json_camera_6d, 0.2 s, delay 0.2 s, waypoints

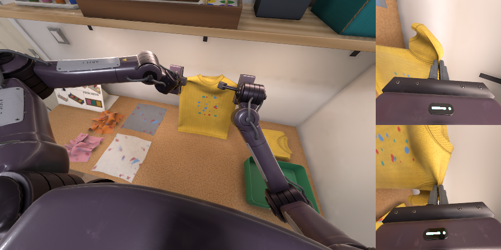R 236 -172 575, 21 -38 90, 14 -90 -41, 3. L -31 -227 616, 21 -38 90, 15 -90 -41, 3. Base. Camera 712, 0 -59 -81
{"right": {"position": [0.236, -0.172, 0.575], "rotation": [-0.967, -0.216, 0.137, 0.143, -0.901, -0.410], "gripper": 0.003}, "left": {"position": [-0.031, -0.227, 0.616], "rotation": [-0.966, -0.222, 0.129, 0.151, -0.898, -0.414], "gripper": 0.003}, "base": [0.000, 0.000, 0.000]}

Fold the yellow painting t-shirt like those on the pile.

{"right": {"position": [0.230, -0.208, 0.547], "rotation": [-0.969, -0.198, 0.145, 0.087, -0.829, -0.553], "gripper": 0.002}, "left": {"position": [-0.039, -0.260, 0.585], "rotation": [-0.969, -0.204, 0.139, 0.095, -0.829, -0.552], "gripper": 0.002}, "base": [-0.001, 0.000, 0.000]}
